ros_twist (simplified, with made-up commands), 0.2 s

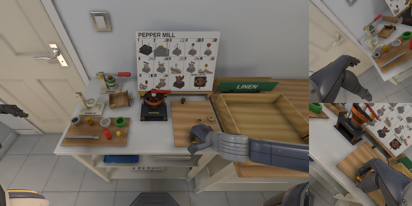R 364 -180 23, 0 1 -100, 98 19 0, 11, tips 15 33 124, 24 59 126, 6 59 125, -10 40 64, -21 39 58. L 328 479 197, 0 0 -100, -100 0 0, 96, tips 15 12 123, 21 -106 124, 4 -106 125, -13 -107 122, -28 -104 102. Base. Head 0 49. Camera 110 1 579, 66 0 -75, 0 -100 0

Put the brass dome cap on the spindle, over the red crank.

right_twist: {linear: {x: 0.000, y: -0.001, z: 0.006}, angular: {x: 0.00, y: 0.00, z: 0.00}}
right_gripper: {position: 0.000}
right_thumb: {thumb_x: 0.000, thumb_y: 0.000, thumb_z: 0.000}
right_index: {index_x: -0.002, index_y: -0.015, index_z: -0.004}
right_middle: {middle_x: 0.002, middle_y: -0.007, middle_z: -0.002}
right_ring: {ring_x: 0.000, ring_y: 0.000, ring_z: -0.009}
right_little: {little_x: 0.000, little_y: 0.005, little_z: -0.009}
left_twist: {linear: {x: 0.000, y: 0.000, z: 0.000}, angular: {x: 0.00, y: 0.00, z: 0.00}}
left_gripper: {position: 0.096}
left_thumb: {thumb_x: 0.000, thumb_y: 0.000, thumb_z: 0.000}
left_index: {index_x: 0.000, index_y: 0.000, index_z: 0.000}
left_middle: {middle_x: 0.000, middle_y: 0.000, middle_z: 0.000}
left_ring: {ring_x: 0.000, ring_y: 0.000, ring_z: 0.000}
left_little: {little_x: 0.000, little_y: 0.000, little_z: 0.000}
cmd_vel: {linear: {x: 0.000, y: 0.000}, angular: {z: 0.00}}
head: {pan: 0.00, tilt: 0.00}
